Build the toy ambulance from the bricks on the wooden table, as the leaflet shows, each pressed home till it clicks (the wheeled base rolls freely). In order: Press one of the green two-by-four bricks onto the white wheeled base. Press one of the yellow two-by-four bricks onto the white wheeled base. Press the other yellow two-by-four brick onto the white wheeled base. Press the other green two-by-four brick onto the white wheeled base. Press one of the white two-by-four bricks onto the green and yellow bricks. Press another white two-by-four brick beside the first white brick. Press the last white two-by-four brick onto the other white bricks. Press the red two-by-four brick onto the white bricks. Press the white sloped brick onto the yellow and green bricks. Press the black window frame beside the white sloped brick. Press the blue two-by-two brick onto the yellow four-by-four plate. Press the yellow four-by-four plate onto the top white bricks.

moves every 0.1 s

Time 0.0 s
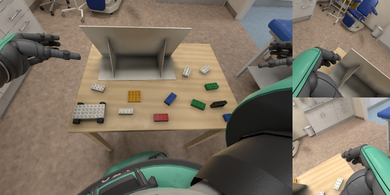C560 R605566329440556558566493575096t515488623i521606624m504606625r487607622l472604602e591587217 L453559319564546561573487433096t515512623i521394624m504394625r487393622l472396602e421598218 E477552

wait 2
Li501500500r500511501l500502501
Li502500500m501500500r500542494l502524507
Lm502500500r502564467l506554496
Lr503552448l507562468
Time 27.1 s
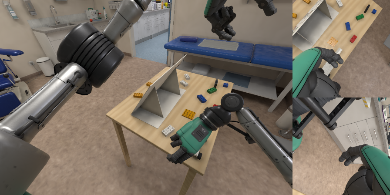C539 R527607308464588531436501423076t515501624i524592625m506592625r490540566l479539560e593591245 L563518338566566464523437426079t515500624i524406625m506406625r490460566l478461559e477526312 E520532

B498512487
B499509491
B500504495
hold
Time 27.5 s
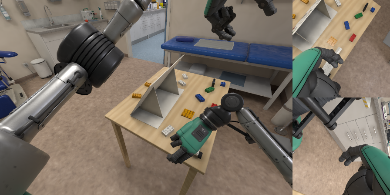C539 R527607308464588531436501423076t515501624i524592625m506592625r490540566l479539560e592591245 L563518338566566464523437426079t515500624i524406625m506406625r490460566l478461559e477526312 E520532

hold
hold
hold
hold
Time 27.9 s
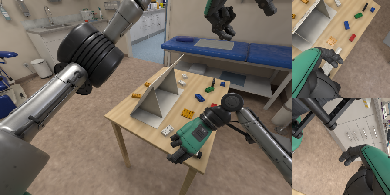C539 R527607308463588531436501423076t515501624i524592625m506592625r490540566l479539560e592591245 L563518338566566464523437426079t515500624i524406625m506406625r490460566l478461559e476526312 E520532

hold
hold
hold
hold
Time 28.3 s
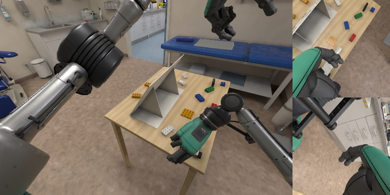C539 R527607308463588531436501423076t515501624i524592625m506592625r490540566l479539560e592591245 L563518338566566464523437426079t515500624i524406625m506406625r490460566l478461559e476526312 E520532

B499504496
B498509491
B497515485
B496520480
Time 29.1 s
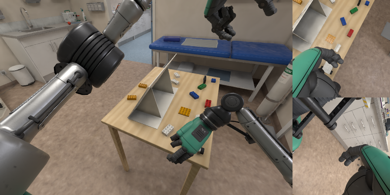C539 R527607308463588531436501423076t515501624i524592625m506592625r490540566l479539560e593591246 L563518338566566464523437426079t515500624i524406625m506406625r490460566l478461559e476526312 E520532

B492544455
B491548451
B491551448
B490554446
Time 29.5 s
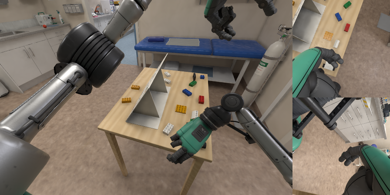C539 R527607308463588531436501423076t515501624i524592625m506592625r490540566l479539560e594591247 L563518338566566465523437426079t515500624i524406625m506406625r490460566l478461559e477526312 E520532

B490556443
B490559441
B490560439
B490561438
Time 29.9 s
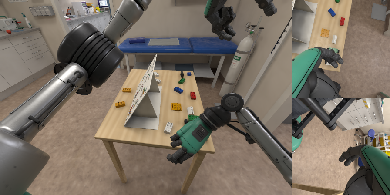C539 R527607308463588531436501423076t515501624i524592625m506592625r490540566l479539560e594591247 L563518338566566465523437426079t515500624i524406625m506406625r490460566l478461559e477526311 E520532

B489561438
B489561439
B490559440
B490558441
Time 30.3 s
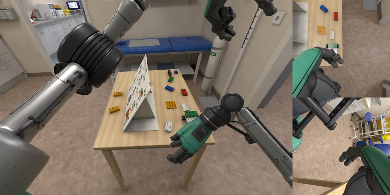C539 R527607308464588531436501423076t515501624i524592625m506592625r490540566l479539560e595591247 L563518338566566465523437426079t515500624i524406625m506406625r490460566l478461559e477526312 E520532

B490557442
B490555444
B491552448
B491548451
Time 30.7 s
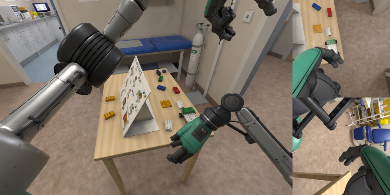C539 R527607308464588531436501423076t515501624i524592625m506592625r490540566l479539560e594591247 L563518338566566465523437426079t515500624i524406625m506406625r490460566l478461559e478526312 E520532

B492544455
B492540459
B493536463
B494531468
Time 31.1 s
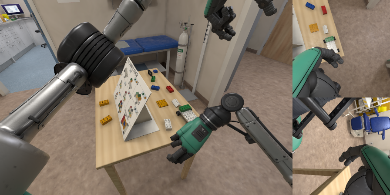C539 R527607308464588531436501423076t515501624i524592625m506592625r490540566l479539560e593591246 L563518338566566465523437426079t515500624i524406625m506406625r490460566l478461559e477526312 E520532

B495526474
B495521479
B497516484
B498510490
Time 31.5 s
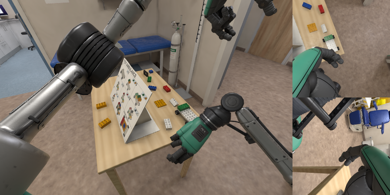C539 R527607308464588531436501423076t515501624i524592625m506592625r490540566l479539560e593591245 L563518338566566465523437426079t515500624i524406625m506406625r490460566l478461559e477526312 E520532

B499504496
hold
hold
R497500490500499500500 L490506501501503502500e488499505
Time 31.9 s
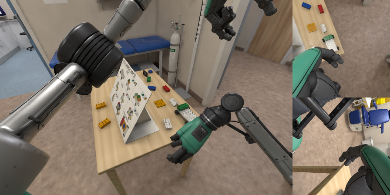C539 R526607308463588531436501423076t515501624i524592625m506592625r490540566l479539560e591591245 L562519338566566464523437425079t515500624i524406625m506406625r490460566l478461559e476526312 E520532

R492500480500497500500 L476512504501507505500e475498508
R489500475500496500500 L464518506502511507500e464499509
R490499475500497500500 L459521506502513508500e458496508
R492499478500497500500 L456524506503514509500e455494506
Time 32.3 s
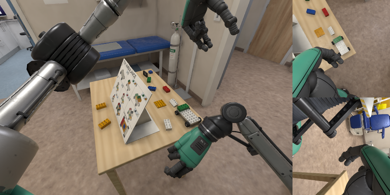C539 R523607298462588530440501420076t515501624i524592625m506592625r490540566l479539560e593593241 L547528340552574457517442420079t515500624i524406625m506406625r490460566l478461559e462525316 E520532

R494501482 L455526507503515510500e457497503
R497499491 L455524508504515510500e460496500
L455525507504515510500e464502499
L455526506504515509500e467509499
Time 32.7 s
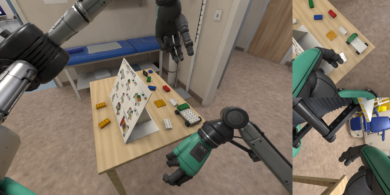C539 R522607294462588529441501420076t515501624i524592625m506592625r490540566l479539560e594594238 L527539342531582453506449414079t515500624i524406625m506406625r490460566l478461559e444525316 E520532

R500500500 L455526506505515509500
L455527508505515509500
L456527509506515508500
L458527511506515508500
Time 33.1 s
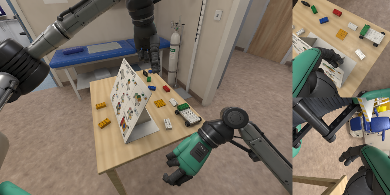C539 R522607294461588529441501419076t515501624i524592625m506592625r490540566l479539560e593594238 L507551346511589456492456410079t515500624i524406625m506406625r490460566l478461559e430530314 E520532

L459528512507515508500
L460529514507515508500
L460530515507514507500e470510487
L460531516507514506500e472508486
